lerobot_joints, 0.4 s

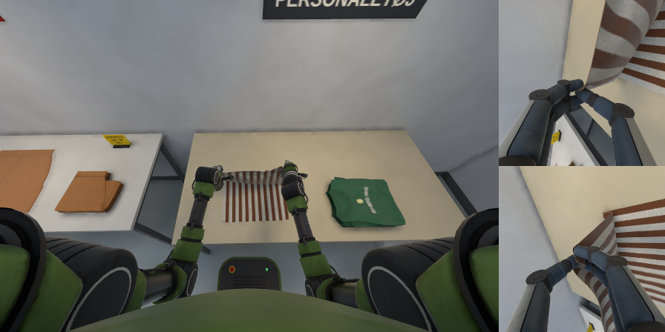R joints -8 -10 101 -41 -20 -133, 585 -187 1035, 60 0 -80, -80 14 -59, 0, tips 0 -7 143, 12 -2 144, -12 3 146. L joints -9 -3 104 3 -88 15, 571 156 1038, 79 1 -61, -60 -14 -79, 0, tips 0 1 141, 12 -6 145, -12 -2 143. Torso joints 837. Base. Head 0 57. Camera 102 0 1829, 54 0 -84, 0 -100 0
{"right_j1.pos": -7.9, "right_j2.pos": -9.7, "right_j3.pos": 101.1, "right_j4.pos": -40.5, "right_j5.pos": -19.7, "right_j6.pos": -133.2, "right_grip.pos": 0, "right_thumb_x.pos": 0.0, "right_thumb_y.pos": -7.5, "right_thumb_z.pos": 143.2, "right_index_x.pos": 11.5, "right_index_y.pos": -2.3, "right_index_z.pos": 143.9, "right_middle_x.pos": -11.5, "right_middle_y.pos": 3.1, "right_middle_z.pos": 146.3, "left_j1.pos": -9.0, "left_j2.pos": -3.4, "left_j3.pos": 104.4, "left_j4.pos": 2.9, "left_j5.pos": -87.5, "left_j6.pos": 15.1, "left_grip.pos": 0, "left_thumb_x.pos": 0.0, "left_thumb_y.pos": 1.5, "left_thumb_z.pos": 141.0, "left_index_x.pos": 11.5, "left_index_y.pos": -6.2, "left_index_z.pos": 145.0, "left_middle_x.pos": -11.5, "left_middle_y.pos": -1.9, "left_middle_z.pos": 143.0, "t1.pos": 836.8, "forward.pos": 0.0, "left.pos": 0.0, "turn_left.pos": 0.0, "pan.pos": 0.1, "tilt.pos": 57.4}

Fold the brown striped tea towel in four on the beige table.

{"right_j1.pos": -8.6, "right_j2.pos": -14.2, "right_j3.pos": 100.9, "right_j4.pos": -49.9, "right_j5.pos": -17.5, "right_j6.pos": -123.2, "right_grip.pos": 0, "right_thumb_x.pos": 0.0, "right_thumb_y.pos": 18.2, "right_thumb_z.pos": 127.1, "right_index_x.pos": 11.5, "right_index_y.pos": -19.9, "right_index_z.pos": 132.8, "right_middle_x.pos": -11.5, "right_middle_y.pos": -19.8, "right_middle_z.pos": 132.8, "left_j1.pos": -10.1, "left_j2.pos": -9.1, "left_j3.pos": 105.4, "left_j4.pos": 2.7, "left_j5.pos": -82.8, "left_j6.pos": 16.0, "left_grip.pos": 0, "left_thumb_x.pos": 0.0, "left_thumb_y.pos": -17.8, "left_thumb_z.pos": 128.4, "left_index_x.pos": 11.5, "left_index_y.pos": 13.7, "left_index_z.pos": 134.1, "left_middle_x.pos": -11.5, "left_middle_y.pos": 12.3, "left_middle_z.pos": 134.3, "t1.pos": 836.8, "forward.pos": 0.0, "left.pos": 0.0, "turn_left.pos": 0.0, "pan.pos": -0.1, "tilt.pos": 57.5}
